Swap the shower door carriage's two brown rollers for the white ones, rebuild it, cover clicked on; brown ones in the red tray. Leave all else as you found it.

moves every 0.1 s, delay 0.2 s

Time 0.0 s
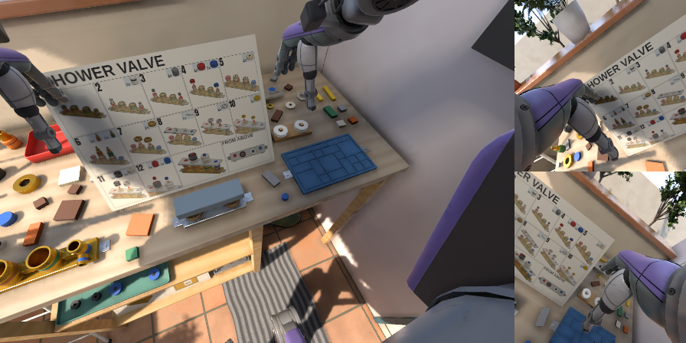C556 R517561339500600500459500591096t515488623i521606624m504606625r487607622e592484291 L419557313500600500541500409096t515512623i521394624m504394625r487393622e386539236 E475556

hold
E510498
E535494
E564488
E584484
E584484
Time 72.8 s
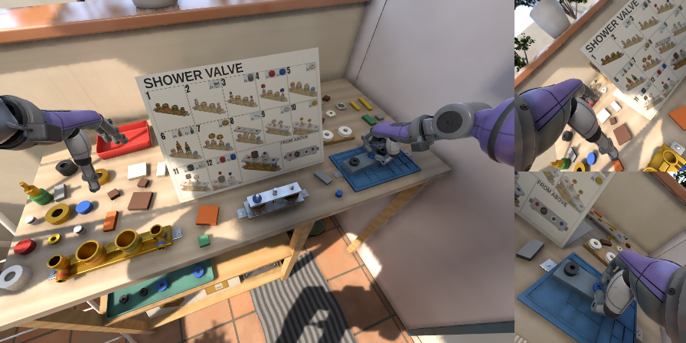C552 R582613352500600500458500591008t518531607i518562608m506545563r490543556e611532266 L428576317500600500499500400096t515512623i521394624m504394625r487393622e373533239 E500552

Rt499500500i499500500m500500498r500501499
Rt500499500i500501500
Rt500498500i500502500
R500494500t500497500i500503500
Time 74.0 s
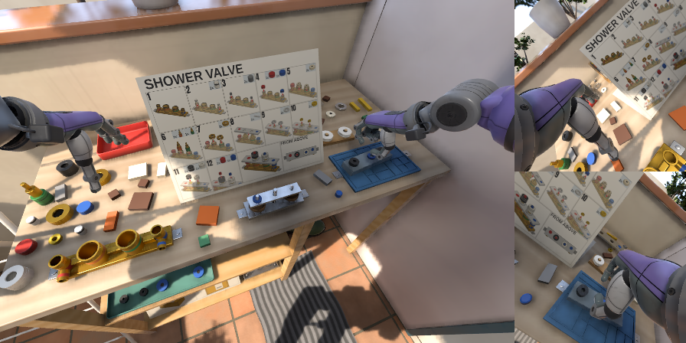C552 R564601343500600500460500592016t517525607i517569608m506543573r490541564e612524264 L428577317500600500499500400096t515512623i521394624m504394625r487393622e373533239 E500552

R452500478499502500500e490503514
R451500478e487502518
R452500479500502501500e483503521
R451501477
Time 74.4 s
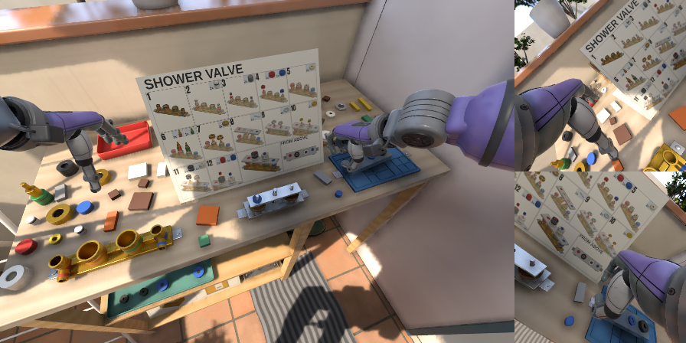C552 R545601335501600500462500593016t517525607i517569608m506544574r490540566e608525270 L428577317500600500499500400096t515512623i521394624m504394625r487393622e373533239 E500552

R453499478500502500500
R453501478
R452500478500502500500e468506528
R451501477e464507528
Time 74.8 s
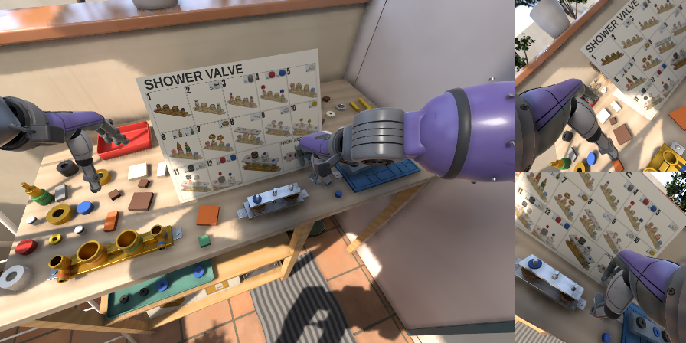C552 R524601326500600500465500594016t517525607i517569608m506544574r490540566e599528280 L428577317500600500499500400096t515512623i521394624m504394625r487393622e373533239 E500552

R453503478500501500500e461510526
R462508483500501500500e466512520
R477515489500501500500e476513512
R490519495e488513505
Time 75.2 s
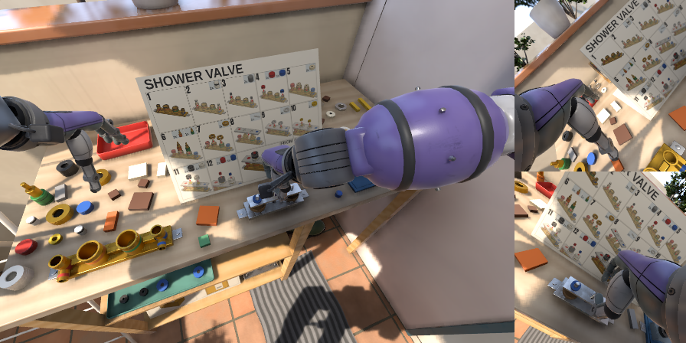C552 R504601316500600500467500594016t517525607i517569608m506544574r490540566e583532291 L428577317500600500499500400096t515512623i521394624m504394625r487393622e373533239 E500552

R497520498e495513501
R499515500e498509500
hold
R501502500
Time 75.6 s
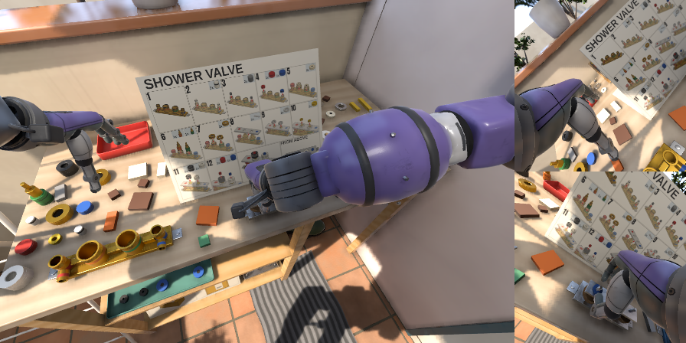C552 R499609314500600500467500595016t517525607i517569608m506544574r490540566e579537293 L428577317500600500499500400096t515512623i521394624m504394625r487393622e373533239 E500552

hold
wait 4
Rt501505500i501495500
hold
Ri501495500
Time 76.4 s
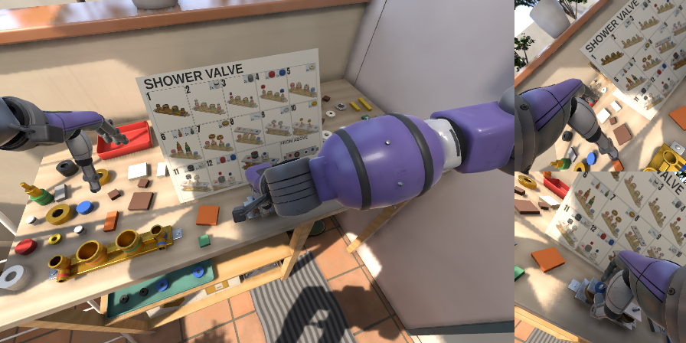C552 R499610314500600500467500595016t517525607i517569608m506544574r490540566e579537293 L428577317500600500499500400096t515512623i521394624m504394625r487393622e373533239 E500552

Rt500502500i500495500
Ri500495500
Rt500498499i500499499
Rt500501498i501498498m500500499r500500499
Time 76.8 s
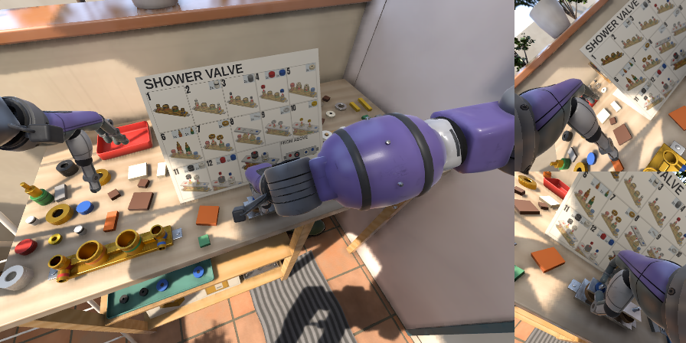C552 R499610314500600500467500595009t518529607i518562608m506544574r490540566e579537293 L428577317500600500499500400096t515512623i521394624m504394625r487393622e373533239 E500552

Rt500502498i501497498m500500497r500500497
R500496499t500503499i500496499
R500488500t500503499m500500497r500500497
R502483501t500504499i501494498m500500497r500500497
